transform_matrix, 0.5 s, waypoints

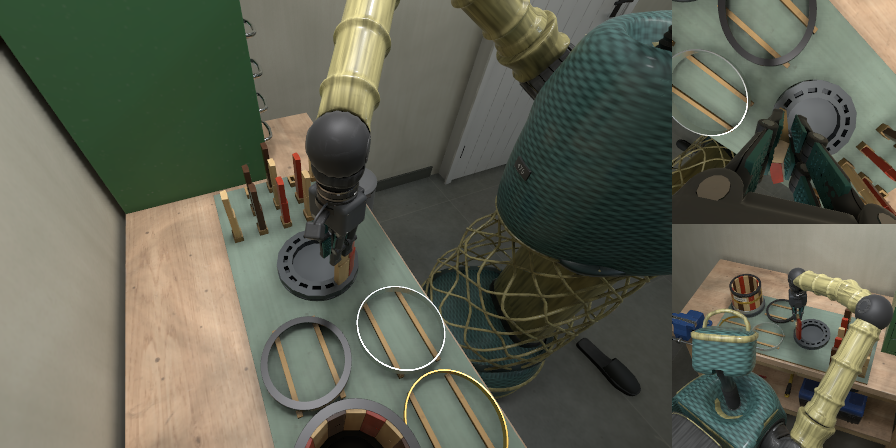R 655 199 161, 0 0 -100, 65 -76 0, 13. Base. Camera 691 562 653, -6 -65 -76, -100 8 1
matrix: 0.757 0.654 -0.001 0.655 0.654 -0.757 0.000 0.199 0.000 0.000 -1.000 0.161; gripper: 0.013
base: 0.000 0.000 0.000

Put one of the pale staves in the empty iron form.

matrix: 0.754 0.657 0.002 0.655 0.657 -0.754 0.000 0.199 0.001 0.001 -1.000 0.159; gripper: 0.027
